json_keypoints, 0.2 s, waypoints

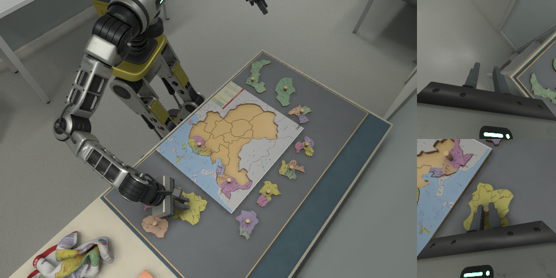R 388 -525 32, 52 25 -82, 44 -90 0, 12. L 379 361 124, 55 18 -82, 31 -95 0, 30. Base. Camera 564 -756 917, -19 47 -86, 93 36 -1
{"right": {"points": [326.0, -555.0, 130.0, 381.3, -510.3, 32.1, 395.1, -538.8, 32.0]}, "left": {"points": [313.7, 339.3, 222.3, 387.1, 336.8, 124.2, 371.6, 384.3, 124.1]}, "base": [0.0, 0.0, 0.000]}

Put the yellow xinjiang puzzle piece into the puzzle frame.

{"right": {"points": [327.3, -551.6, 148.4, 385.1, -512.9, 50.1, 393.7, -530.9, 50.1]}, "base": [-0.3, 0.0, 0.000]}
